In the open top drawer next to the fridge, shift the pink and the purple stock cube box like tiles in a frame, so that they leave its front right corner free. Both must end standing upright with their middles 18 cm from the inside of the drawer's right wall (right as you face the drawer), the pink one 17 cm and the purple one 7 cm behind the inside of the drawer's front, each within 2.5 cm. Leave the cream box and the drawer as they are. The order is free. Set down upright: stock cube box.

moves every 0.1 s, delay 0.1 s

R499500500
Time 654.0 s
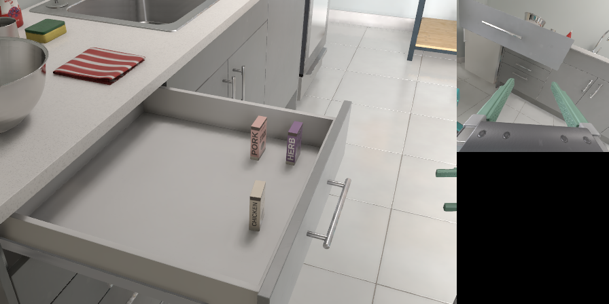C533 R614666465401509512509473596080e681633403

R497496499499499499500
R495491497497498497500
R490484494494496495500
R484475490491494493500
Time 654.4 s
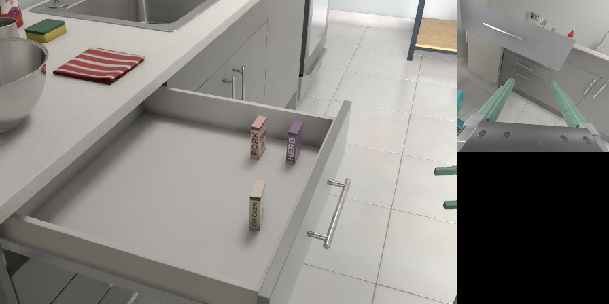C533 R611662464401513508505478597080e677626404

R479469488489493492500
R476465486488493491500
R473462485487493490500e470466502
R472461486486493490500e476476500
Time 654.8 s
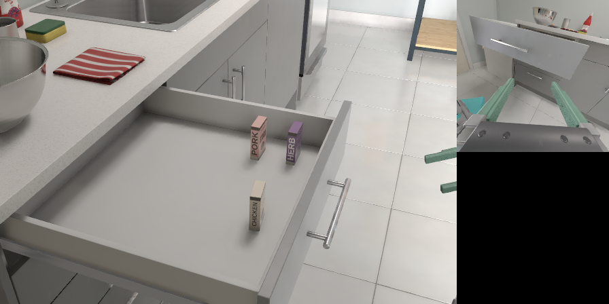C533 R602647458404528495493496600080e663609406

R472463488487494490500e480480502
R472467492489496491500e482483505
R474470495491497492500e486487507
R474474498493498492500e487490509
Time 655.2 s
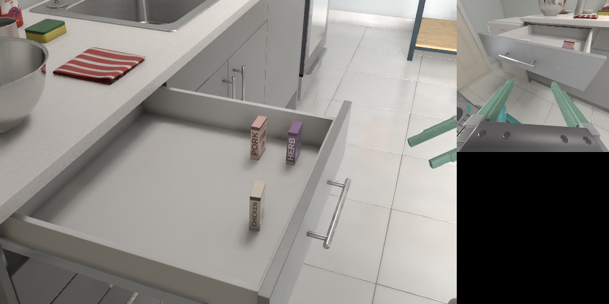C533 R590632454411541482487515598080e655600408

R475477503495499492500e488491511
R475479505496500493500e488492515
R470480512497502491500e478486516
R462481519498505489500
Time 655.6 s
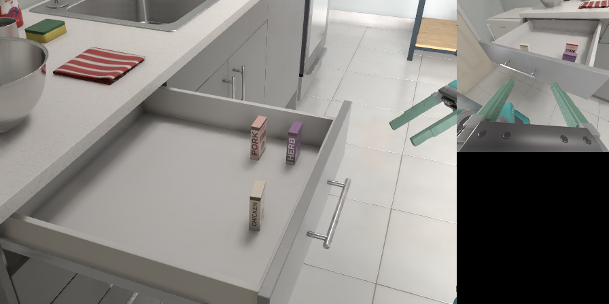C533 R579622457417553480490522597080e647594414

R456485525501508489500
R454491527504511489500
R457497527506513490500
R461504527507514491500
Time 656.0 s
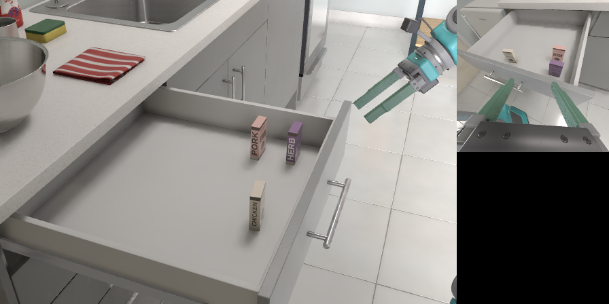C533 R560618469427568494508518598080e626584417

R465511525507515491500
R469516523508515491500
R476519519507513492500
R482521514506511493500
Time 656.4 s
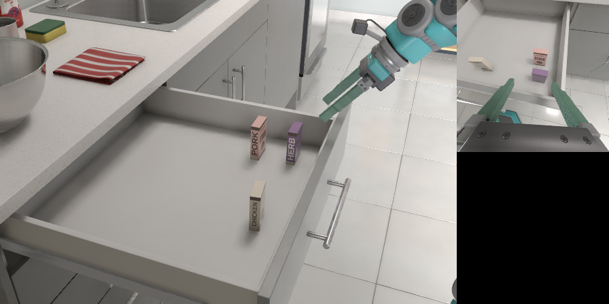C533 R546625478438577514529506596080e608581412

R488518510504508495500
R494513507503506497500
R498508504
R500503501501501499500
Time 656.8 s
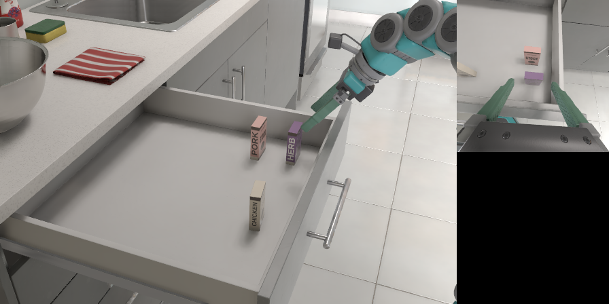C533 R542631481444580522537501593080e601581409

hold
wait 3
R501499500
R502499500
hold
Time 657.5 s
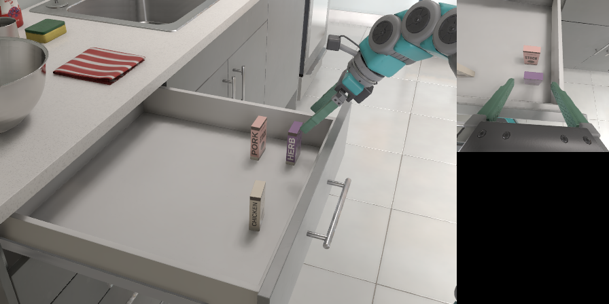C533 R542631481444580523537500593080e600581408

hold
hold
R498504502
R494509503
R490516504
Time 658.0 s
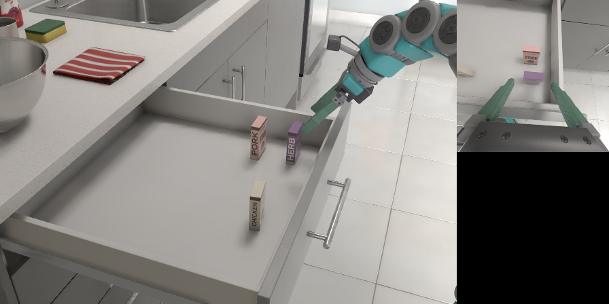C533 R541632482444580523537500593080e599582409

R487520505
R487519506
R490516505
R493511502
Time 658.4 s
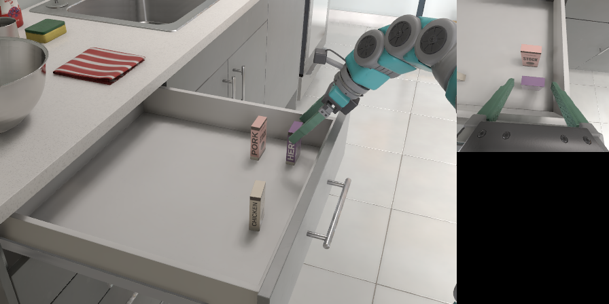C533 R536641484445580522537500593080e596584412

R496506502
R499502501
hold
hold
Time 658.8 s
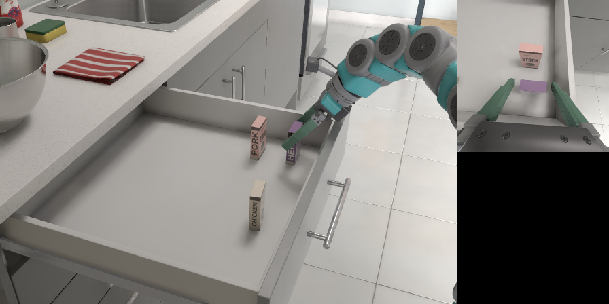C533 R534643485444580522537500593080e595585412

R501499501500501501460
R501499501500501501460
R501499500500500500460
R501499499500499500460
